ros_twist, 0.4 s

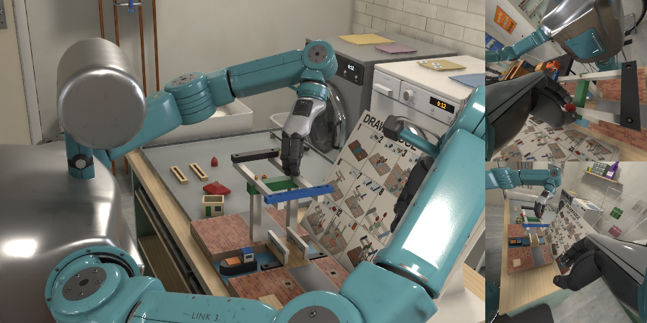R 507 -276 292, -27 27 -93, 71 71 0, 32, tips 15 23 124, 21 70 125, 4 70 125. L 557 144 186, 0 0 -100, 68 74 0, 22, tips 16 -28 124, 22 -66 126, 4 -65 125. Base. Camera 45 -857 673, 34 85 -39, 93 -37 1

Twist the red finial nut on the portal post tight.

right_twist: {linear: {x: 0.000, y: 0.000, z: 0.000}, angular: {x: 0.00, y: 0.00, z: 0.00}}
right_gripper: {position: 0.032}
right_thumb: {thumb_x: 0.000, thumb_y: 0.000, thumb_z: 0.000}
right_index: {index_x: 0.000, index_y: 0.000, index_z: 0.000}
right_middle: {middle_x: 0.000, middle_y: 0.000, middle_z: 0.000}
left_twist: {linear: {x: -0.002, y: -0.002, z: 0.000}, angular: {x: 0.02, y: 0.00, z: 1.52}}
left_gripper: {position: 0.023}
left_thumb: {thumb_x: -0.003, thumb_y: 0.001, thumb_z: 0.000}
left_index: {index_x: 0.000, index_y: 0.000, index_z: 0.000}
left_middle: {middle_x: 0.000, middle_y: 0.000, middle_z: 0.000}
cmd_vel: {linear: {x: 0.000, y: 0.000}, angular: {z: 0.000}}
